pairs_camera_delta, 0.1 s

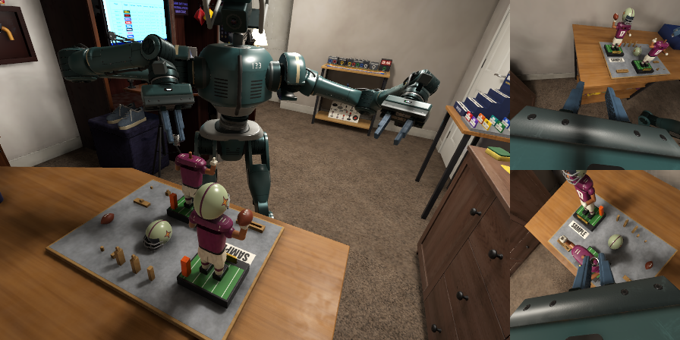R -188 -78 615, 20 98 -1, -88 18 -44, 15. L 344 -87 670, -62 74 -27, -72 -39 57, 40. Base. Camera 1306, 7 -86 -51

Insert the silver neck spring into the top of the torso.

R: position x=+30 y=-4 z=-6 rotation rx=+0.4 ry=-6.6 rz=-4.5 grip=-15 | L: position x=+0 y=+0 z=+0
